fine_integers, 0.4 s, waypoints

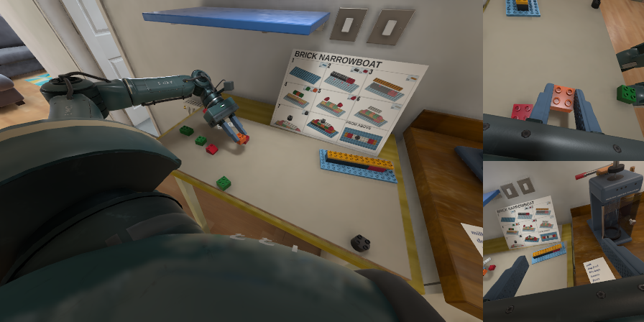R 346 -274 388, 87 33 -38, 34 -94 -5, 110. L 412 344 85, 4 -78 -63, -100 -5 0, 30. Base. Head 41 47. Camera 89 53 424, 51 45 -73, 66 -75 0
34628,-27365,38754,-24001,-3741,-16014,11000,41199,34430,8500,17409,-16544,8345,2999,0,0,0,7186,8182

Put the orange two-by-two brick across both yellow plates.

34633,-27372,38752,-24001,-3742,-16014,11000,48586,22062,9603,18693,-15430,8988,147,-12,7,1,7162,8178
